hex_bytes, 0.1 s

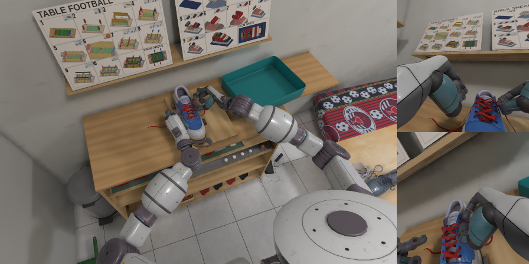R -21 946 783, -85 52 -6, -9 -3 100, 3, tips 24 42 133, 27 75 135, 9 54 93. L -97 914 701, -5 41 91, 64 71 -28, 0, tips 29 -54 100, 26 -60 154, 8 -54 93. Base. Camera 1826, 0 84 54, 100 0 0

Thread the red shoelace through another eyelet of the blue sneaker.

8138017D5800800800F9C800800800800800800800800800800800800800800800FFF800800800800800800800800800800800800
